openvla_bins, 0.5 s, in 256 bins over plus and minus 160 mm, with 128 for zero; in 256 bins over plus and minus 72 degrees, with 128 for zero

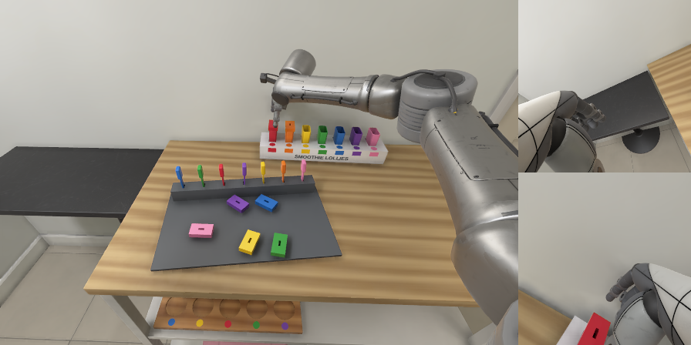R 51 -201 869, -19 73 66, 2 -67 75, 60, tips 10 -1 134, 16 103 135, 6 47 80, -11 44 71. L -493 -11 358, 0 77 63, 31 60 -74, 104, tips 9 10 133, 25 -112 135, 7 -113 135, -11 -113 131. Base. Head -18 39. Camera 1348, 0 -77 -63

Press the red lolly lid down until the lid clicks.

128 144 143 123 144 116 110 129 137 128 128 118 128 128 128 128 128 128 128 127 128 128 128 128 128 255 128 128 128 128 128 128 128 128 128 128 128 128 128 128 128 128 128
